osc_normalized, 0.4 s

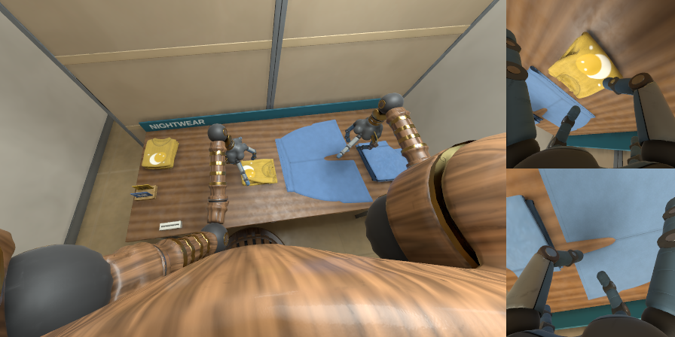R 547 -658 188, 0 0 -100, 87 50 0, 45, tips 0 -33 179, 146 0 157, 0 32 179, -146 0 158. L 567 -43 139, 0 -37 -93, -1 93 -37, 69, tips 0 45 179, 146 0 157, 0 -44 179, -145 0 157. Base. Camera 98 -15 969, 44 -7 -89, -16 -99 0

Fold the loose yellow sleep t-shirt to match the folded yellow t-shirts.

[0.000, 0.000, 0.000, 0.000, 0.000, 0.000, 0.53, 0.000, 0.000, 0.000, 0.000, 0.000, 0.000, 0.000, 0.000, 0.000, 0.000, 0.000, 0.000, -0.066, 0.232, -0.105, 0.033, -0.027, -0.047, 0.29, 0.000, 0.000, 0.000, 0.000, 0.000, 0.000, 0.000, 0.000, 0.000, 0.000, 0.000, 0.000, 0.000, 0.000, 0.000]
